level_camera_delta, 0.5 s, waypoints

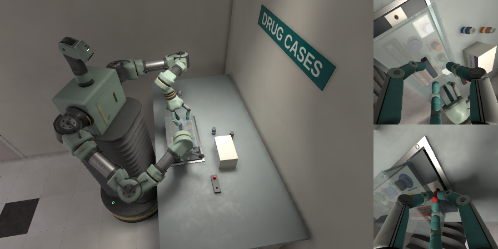R -52 898 591, -3 94 33, -79 18 -59, 10, tips 0 -14 146, 10 6 146, -11 6 145. L -65 797 756, 29 94 -18, 95 -25 20, 49, tips 0 33 147, 28 -16 147, -28 -16 147. Base. Camera 947, -3 74 67, 100 4 0

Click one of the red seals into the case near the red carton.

R499517501500500499490t500511494i485492490m512491492 L500500500500500500499t500501500i500500500m500500500 B500500500
